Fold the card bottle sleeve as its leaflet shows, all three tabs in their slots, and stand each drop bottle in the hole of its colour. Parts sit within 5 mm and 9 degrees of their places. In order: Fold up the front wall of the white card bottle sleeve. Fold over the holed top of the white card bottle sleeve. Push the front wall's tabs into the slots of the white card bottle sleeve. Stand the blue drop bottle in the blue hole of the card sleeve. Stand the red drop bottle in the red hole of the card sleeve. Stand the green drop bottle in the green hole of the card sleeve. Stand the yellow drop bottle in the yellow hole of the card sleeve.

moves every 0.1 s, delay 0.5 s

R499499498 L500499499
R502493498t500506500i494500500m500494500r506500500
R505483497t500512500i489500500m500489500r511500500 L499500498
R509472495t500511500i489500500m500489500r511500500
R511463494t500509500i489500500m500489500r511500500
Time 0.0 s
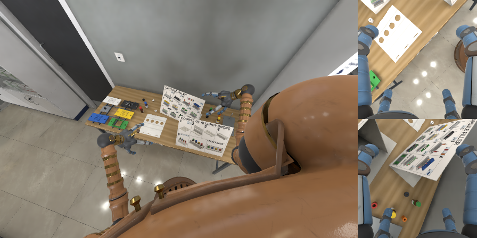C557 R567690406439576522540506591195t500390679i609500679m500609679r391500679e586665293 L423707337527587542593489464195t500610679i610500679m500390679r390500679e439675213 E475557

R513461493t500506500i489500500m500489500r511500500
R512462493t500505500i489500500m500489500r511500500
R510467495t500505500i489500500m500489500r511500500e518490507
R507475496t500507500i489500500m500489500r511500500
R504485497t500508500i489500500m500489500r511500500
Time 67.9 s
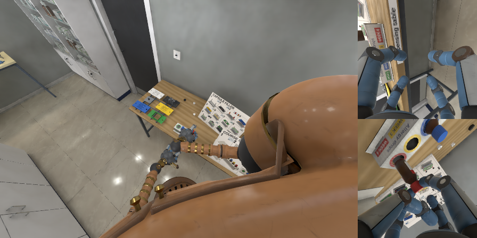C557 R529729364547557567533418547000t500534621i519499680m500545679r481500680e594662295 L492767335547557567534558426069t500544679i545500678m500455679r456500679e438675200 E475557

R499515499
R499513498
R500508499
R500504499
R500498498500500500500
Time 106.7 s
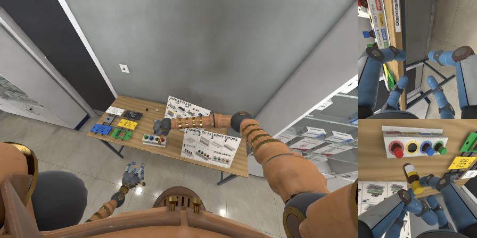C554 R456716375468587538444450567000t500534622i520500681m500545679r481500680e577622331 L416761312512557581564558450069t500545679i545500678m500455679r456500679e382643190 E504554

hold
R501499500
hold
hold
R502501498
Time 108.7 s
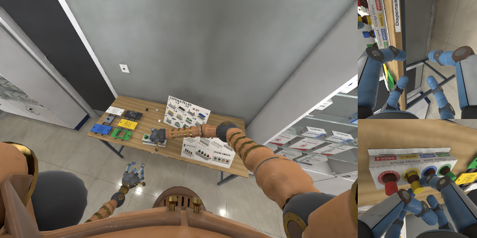C554 R449742373467586538443450565000t500534622i520500681m500545679r481500680e563634324 L416761312512557581564558450069t500545679i545500678m500455679r456500679e382643190 E504554

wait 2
R502499499
hold
R502499498
hold
R501499499
Rt500500499i507500500r493500500
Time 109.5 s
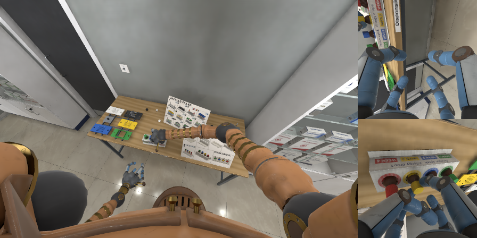C554 R449743373467586538443450565000t500534622i520500681m500545679r481500680e563635323 L416761312512557581564558450069t500545679i545500678m500455679r456500679e382643190 E504554

hold
Ri507500500r493500500
Ri507500500r493500500
Rt500500501i507500500r493500500
Ri507500499r493500499
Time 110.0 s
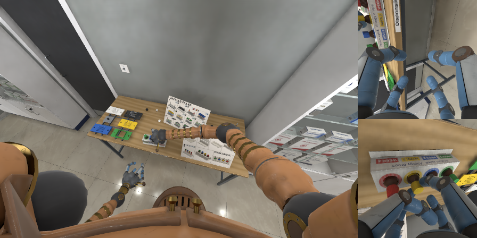C554 R450743373467586538443450565000t500534622i520500681m500545679r481500680e563635323 L416761312512557581564558450069t500545679i545500678m500455679r456500679e382643190 E504554

Ri506500499r493500499
hold
Rr497500500
hold
hold
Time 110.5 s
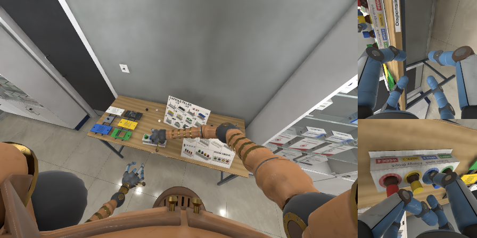C554 R450743373467586538443450565000t500534622i530500680m500545679r471500680e563635323 L416761312512557581564558450069t500545679i545500678m500455679r456500679e382643190 E504554

hold
R501488499
R502476498
R505466496e513485510
R507460492e517482512
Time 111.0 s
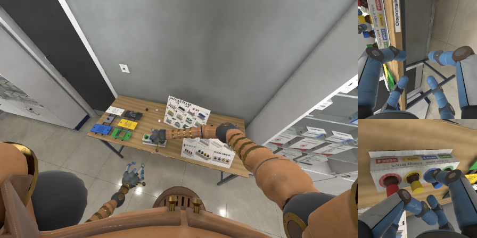C554 R450743373467586538443450565000t500534622i535500679m500545679r465500679e563635323 L416761312512557581564558450069t500545679i545500678m500455679r456500679e382643190 E504554

R509456489e520483511
R511455486e521484509
R511457487e519483508
R510461488e515485507
R507469490e511488506
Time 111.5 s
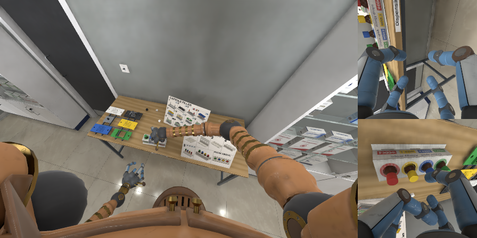C554 R451732372467586538443449565000t500534622i535500679m500545679r465500679e567632326 L416761312512557581564558450069t500545679i545500678m500455679r456500679e382643190 E504554

R505479493e506491504
R503489496
hold
hold
R501499499
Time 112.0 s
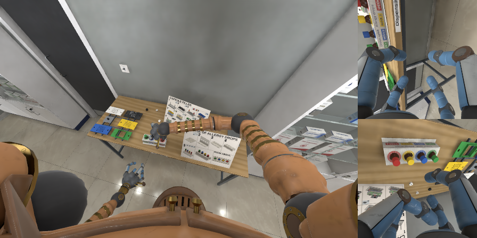C554 R456709366467586538443449565000t500534622i535500679m500545679r465500679e579623330 L415761312512557581564558450069t500545679i545500678m500455679r456500679e381642191 E504554

hold
hold
hold
hold
hold
hold
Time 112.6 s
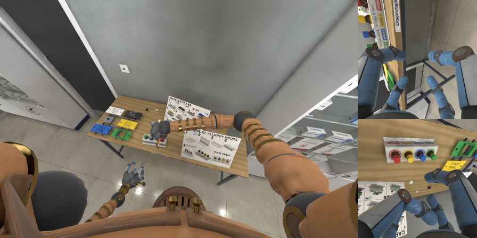C554 R457705364467586538443450565000t500534622i535500679m500545679r465500679e581621331 L416761312512557581564558450069t500545679i545500678m500455679r456500679e382643191 E504554

hold
hold
hold
hold
hold
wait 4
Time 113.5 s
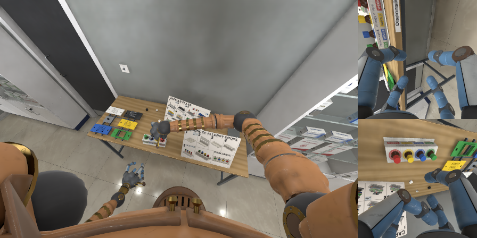C554 R457705364467586538443450565000t500534622i535500679m500545679r465500679e581620331 L415761312512557581564558450069t500545679i545500678m500455679r456500679e382643191 E504554

hold
hold
hold
hold
hold
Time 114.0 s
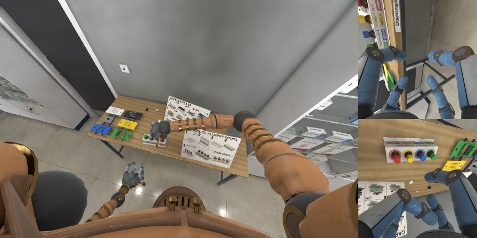C554 R457705364467586538443450565000t500534622i535500679m500545679r465500679e581620331 L415761312512557581564558450069t500545679i545500678m500455679r456500679e382643191 E504554

done
